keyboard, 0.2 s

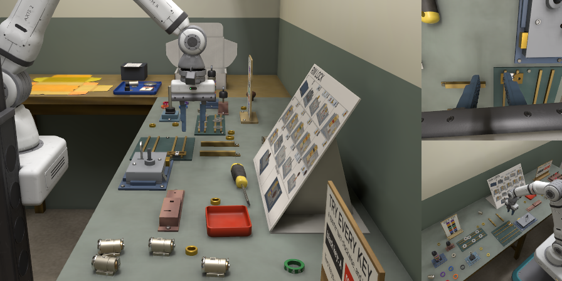R -46 350 1276, -1 100 0, -100 -1 -7, 36. Base. Camera 452, 0 29 96, 100 0 0

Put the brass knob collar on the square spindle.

> d26 f6 w51 q1
